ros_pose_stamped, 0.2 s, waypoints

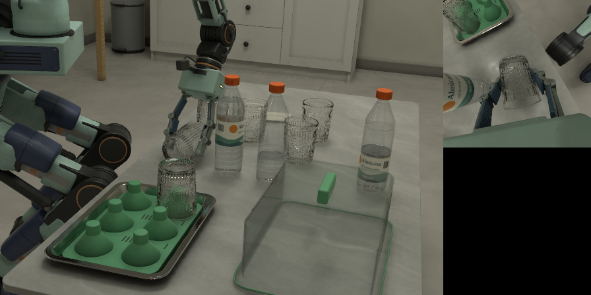R 379 -163 492, -26 -46 -85, -86 51 -1, 73. Base. Camera 384 -1471 1005, 6 93 -37, 100 -5 4
pose: {position: {x: 0.3785, y: -0.1631, z: 0.4921}, orientation: {x: 0.477, y: -0.835, z: 0.138, w: 0.236}}
gripper: {position: 0.0734}
base: {forward: 0.0000, left: 0.0000, turn_left: 0.000}

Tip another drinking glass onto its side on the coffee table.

pose: {position: {x: 0.3786, y: -0.1628, z: 0.4889}, orientation: {x: 0.478, y: -0.835, z: 0.138, w: 0.235}}
gripper: {position: 0.0876}
